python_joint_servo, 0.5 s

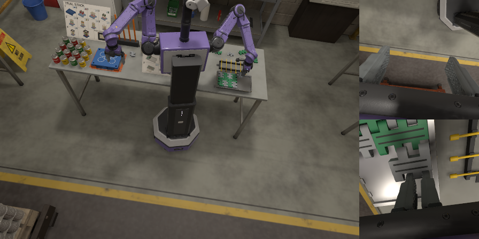R joints 123 31 -79 133 102 -59 -41, 32 -537 97, 0 0 -100, 97 -25 0, 13. L joints 148 -8 -123 136 48 -84 53, -7 474 355, 0 0 -100, -29 -96 0, 94. Torso joints 829. Base. Camera -1177 271 1525, 49 -13 -86, -13 -99 7
right.servo_j([2.150, 0.550, -1.387, 2.319, 1.787, -1.024, -0.708])
right.gripper.move(0.013)
left.servo_j([2.588, -0.142, -2.148, 2.368, 0.831, -1.460, 0.927])
left.gripper.move(0.094)
torso.move(0.829)
base.move(0.000, 0.000, 0.000)

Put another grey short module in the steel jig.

right.servo_j([2.142, 0.569, -1.338, 2.316, 1.812, -0.987, -0.718])
right.gripper.move(0.000)
